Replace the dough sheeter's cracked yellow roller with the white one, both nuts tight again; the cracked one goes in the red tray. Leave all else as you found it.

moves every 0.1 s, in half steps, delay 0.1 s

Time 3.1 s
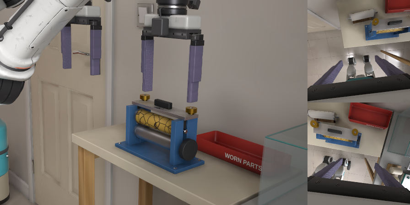C513 R509543457500600500569500427128e479480389 L450540512500600500569500427128e389486554

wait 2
R500498500500502500500
R500498497502506499500
R504496495503512500500
R504494492503516500500
R503492490503518500500
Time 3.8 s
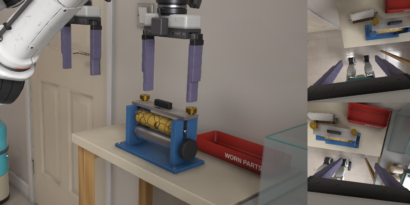C513 R509542457500600501564501423128e478480387 L450540512500600500569500427128e389486554

R504490489504522499500
R506488488506526501500e497510480
R506488485506530501500e497514477
R505486484507534500500e495512476
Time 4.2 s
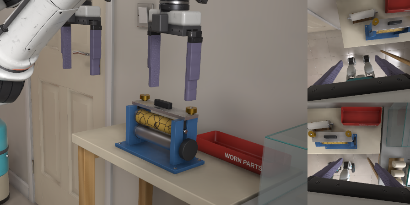C513 R510540454500600505549504413128e478482383 L450540512500600500569500427128e389486554

R505486484508538501500e492512476
R507486482508542504500e493514475
R507486480508544504500e492516473
R505486481511546504500e493520470
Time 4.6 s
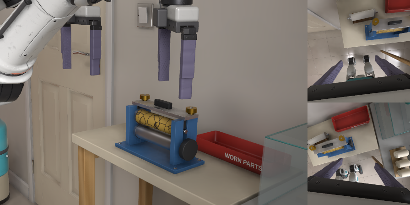C513 R511537451501599510524510403128e476484378 L450540512500600500569500427128e389486554

R503486480512550506500e493522470
R504486479512552509500e494524472
R503486480513554510500e494528472
R502488483512556513500e495530474
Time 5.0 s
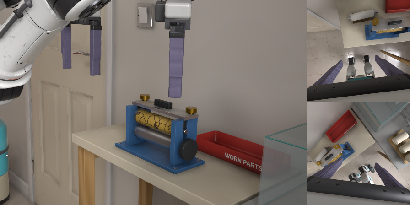C513 R513534446502598520481520404128e474491370 L450540512500600500569500427128e389486554

R501488482514556515500e496530475
R501488484515558516500e498534474
R500490487515558519500e500536477
R499492488514558522500e501538482
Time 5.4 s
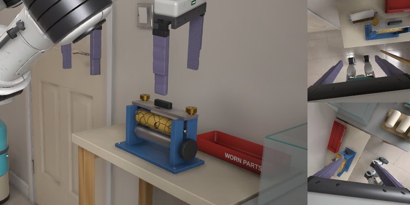C513 R513531442502595530439525425128e474499364 L450540512500600500569500427128e389485554

R498492491514560525500e502540483
R496492495515560526500e505540486
R496492498513558528500e507540490
R496494501513556530500e511542494
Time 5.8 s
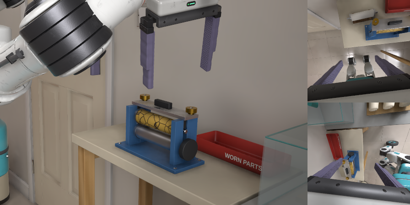C513 R512529441500591541409517463128e475508361 L450540512500600500569500427128e389486554

R494492505514556532500e513544498
R493492508513554533500e512540499
R492490509512552536500e516538505
R491490514511552537500e520538510
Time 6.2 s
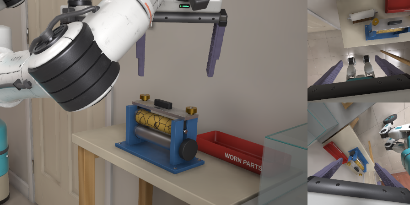C513 R511527442498586551400494505128e478518361 L450540512500600500569500427128e389486554

R490490517509550538500e524536515
R489490518507548540500e526530518
R491490522505546539500e525530523
R496496528501544537500e530530533
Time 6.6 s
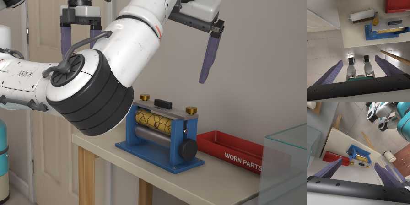C513 R509525446494581559415465539128e483525365 L450540512500600500569500427128e389486554

R503506533495542534500e533524537 Le502498499
R506514538492536529500e535516539
R505518544489532526500e534508545 Le500498500
R496518551486532531500e533500547 Le499500498
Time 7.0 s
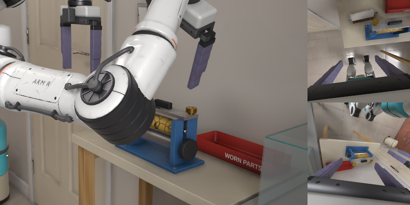C513 R509526454491581558441449563128e491529374 L450540512500600500569500427128e389485554

R485514554482534536500e533492553 Le499502498
R475510554481534537500e530484553 Le500502500
R473508551478536534500e524478552
R472506546476536531500e521472551
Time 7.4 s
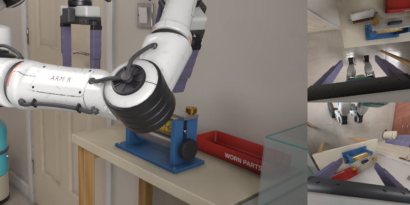C513 R506529465483585549474448581128e497526386 L450540512500600500569500427128e388485553

R471504542473536528500e517464550
R475500537471538522500e511462542
R479498531472540516500e507458540
R479498526471540512500e505458539
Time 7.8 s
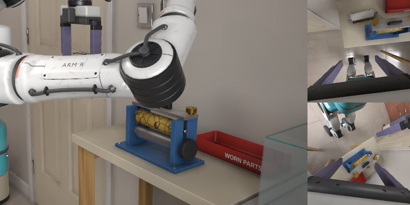C513 R500530474478591536508465593128e501517396 L450540512500600500569500427128e388486553

R483498520473540508500e501456534
R488496517475540504500e496454528
R491494512476540501500e493454528
R494494509476540498500e492456526
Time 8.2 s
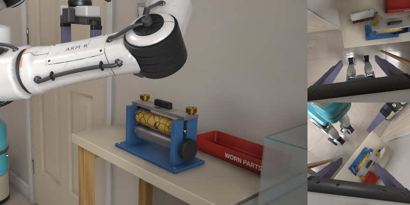C513 R497529479482596523539486591128e500507404 L450540512500600500569500427128e388486553

R495494506479538496500e490458523
R497492502482536496500e488460517
R500490500484534495500e488464514
R502490499487532492500e487466512
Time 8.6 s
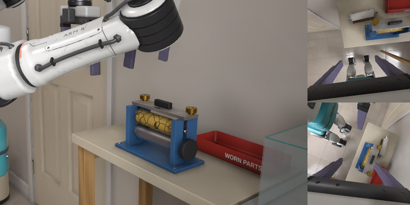C513 R496528480490599511564498577128e498498408 L450540512500600500569500427128e388485553

R502492499488530494500e487470510
R502492499491526494500e487472510
R503492498492522493500e488476507
R503494498494520495500e491482504
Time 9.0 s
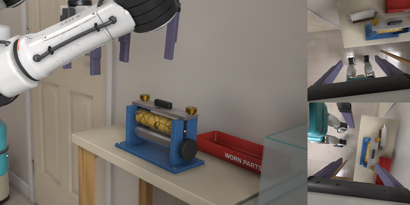C513 R496526479496600504579501562128e495492410 L450540512500600500569500427128e388486553

R503494498494516495500
R503496498496512495500
R500498497
R499500498500502500500
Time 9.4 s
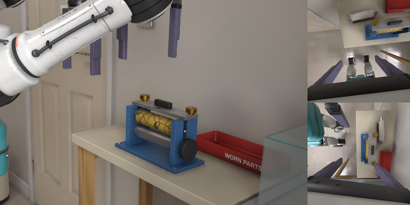C513 R497525479500600501585500552128e494490411 L450540512500600500569500427128e388485553

R500500500
hold
hold
hold
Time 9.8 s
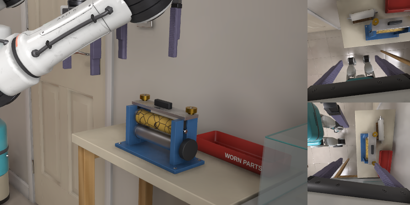C513 R497525479500600500586500552128e494490411 L450540512500600500569500427128e388485553

B505500492
B513500476
B522499459
R503502498498502501500 L504502499 B530498446
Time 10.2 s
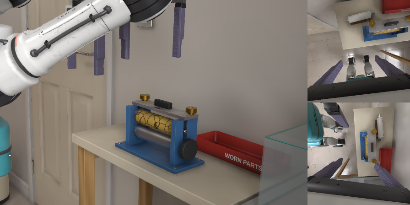C513 R500524475500600500588500548128e494490409 L455540511500600500565500424128e393485555

B534498439
R502500499500500500500 B534498438
B532499443
B526499453
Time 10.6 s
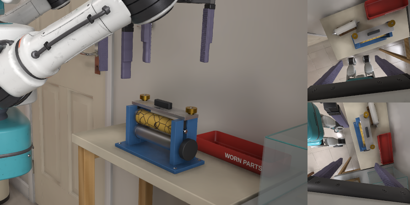C513 R515525459500600500596500528128e495490394 L478540503500600500548500412128e429485559

B518499468
R498500501 B508500485
L496498501
R498498504 L497498502
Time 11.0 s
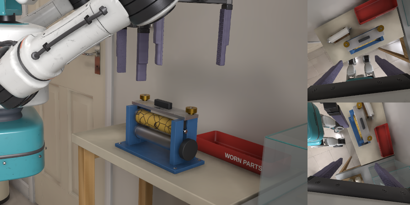C513 R519525454500600500598500522128e495490391 L485540501500600500543500410128e439485559

hold
hold
hold
hold
R504512525500500500460e498488514 L502502503500522500460
